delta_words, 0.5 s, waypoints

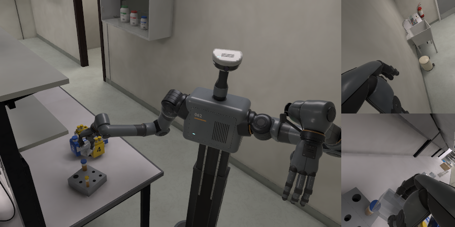R -420 1026 1246, 0 100 0, -94 0 34, 41, tips 17 18 123, 26 75 125, 6 75 125, -14 43 56. L 390 580 577, 0 100 0, 40 0 92, 96, tips 17 13 122, 29 -106 123, 6 -107 125, -18 -107 121. Base. Camera 1238, 3 53 85, 100 -6 0

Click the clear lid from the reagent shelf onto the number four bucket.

R right 11 down 2 away 152 cw 27 close 15t502520496i499489498m500490498r500500500 L right 0
